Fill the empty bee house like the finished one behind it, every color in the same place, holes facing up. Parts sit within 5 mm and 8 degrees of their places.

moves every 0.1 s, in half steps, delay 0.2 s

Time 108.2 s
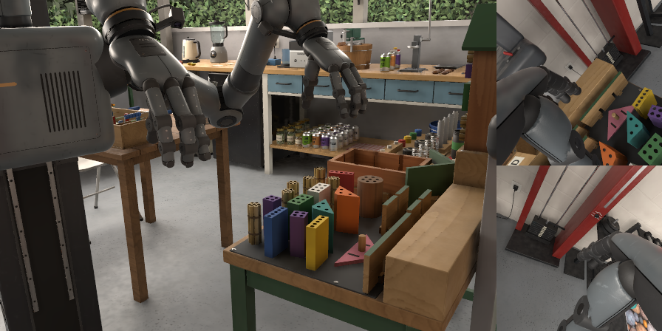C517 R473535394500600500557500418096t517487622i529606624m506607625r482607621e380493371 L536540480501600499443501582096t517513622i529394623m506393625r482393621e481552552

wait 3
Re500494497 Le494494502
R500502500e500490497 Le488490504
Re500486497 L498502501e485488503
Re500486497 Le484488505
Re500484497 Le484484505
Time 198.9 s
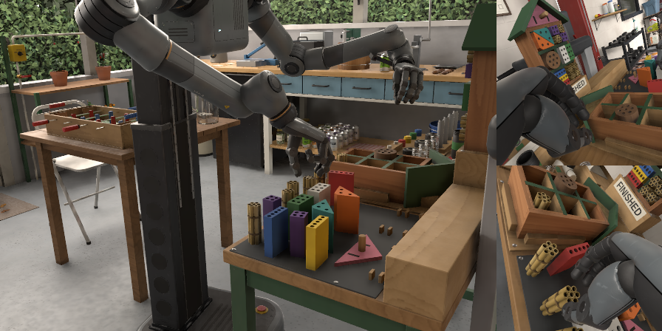C517 R531586511501600500599499514032t517522624i526571625m506571625r487540566e435495474 L609556592473585454481543588010t517466623i525440624m506440625r486440621e538533668

R500514500 L500500500
R498504501
hold
hold
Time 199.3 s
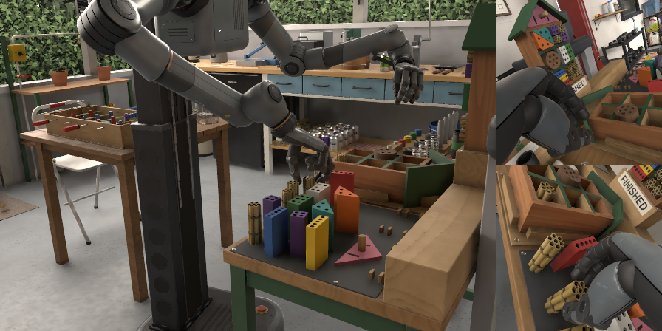C517 R531589511501600500599499513032t517522624i526571625m506571625r487540566e435498475 L609556592473585454481543588010t517466623i525440624m506440625r486440621e538533668

Rt500504500i500497500m500496500
Rt500506500i499495500m500494500
Ri499495500m500494500
Rt500505500i499494500m500494500
Rt500500499i500497500m500499500
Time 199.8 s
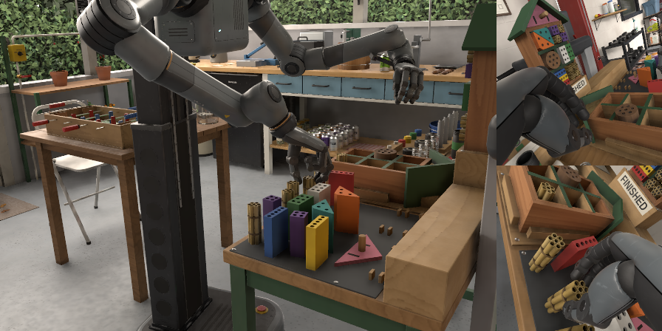C517 R531589511501600500599499513024t517526624i525567625m506567625r487540566e434498475 L609556592473585454481543588010t517466623i525440624m506440625r486440621e538533668

Rt500505498i500498499m500498498r500500499
Ri500499499r500500498
Rt500507499m500497499r500500497
R500496500t501505500i500498500r500500497
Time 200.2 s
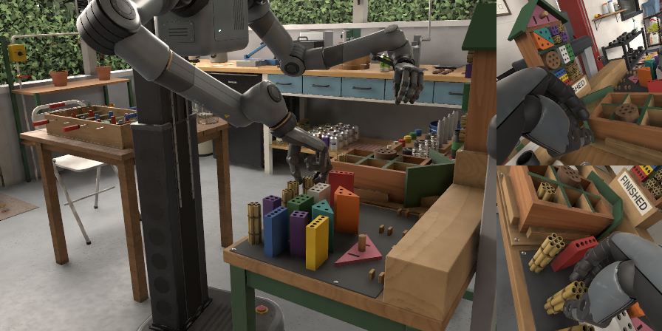C517 R531589511501600500599499513022t517527623i525565625m506565624r487540565e434498475 L609556592473585454481543588010t517466623i525440624m506440625r486440621e538533668

R500480500
R500456500
R501426502500502500500t500505499i500497499r500501499
R506406508501506502500
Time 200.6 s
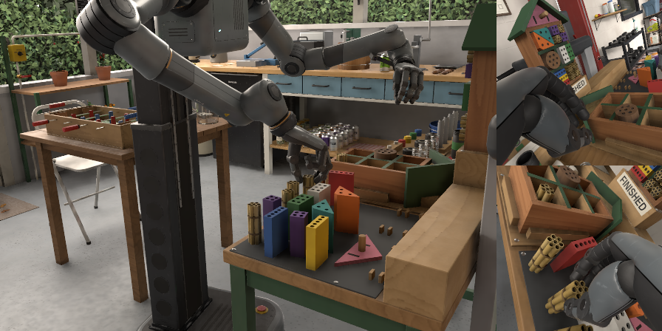C517 R531586511501600500599499513022t517527624i525566625m506565625r487540563e434495474 L609556592473585454481543588010t517466623i525440624m506440625r486440621e538533668

R522412531501512502500
R543430555500514500500
R557454575500516500500e560564498 L501500502
R565474581498516501500e582590507
